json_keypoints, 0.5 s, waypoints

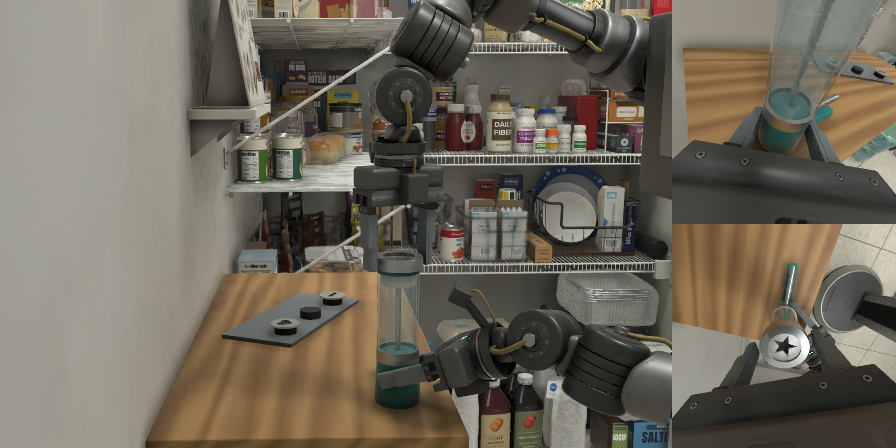R 537 30 195, 0 0 -100, -90 -44 0, 73. L 533 33 41, 75 -54 -37, -58 -81 0, 58. Camera 670 1042 415, -5 -98 -17, -100 5 0
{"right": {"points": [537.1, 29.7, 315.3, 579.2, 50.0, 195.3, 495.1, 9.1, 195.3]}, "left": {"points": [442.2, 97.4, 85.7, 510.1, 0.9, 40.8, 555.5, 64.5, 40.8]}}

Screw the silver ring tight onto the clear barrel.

{"right": {"points": [537.1, 29.4, 316.2, 535.0, 75.9, 196.1, 539.0, -17.5, 196.2]}, "left": {"points": [442.1, 97.3, 86.0, 513.0, 5.0, 41.2, 552.5, 60.3, 41.2]}}
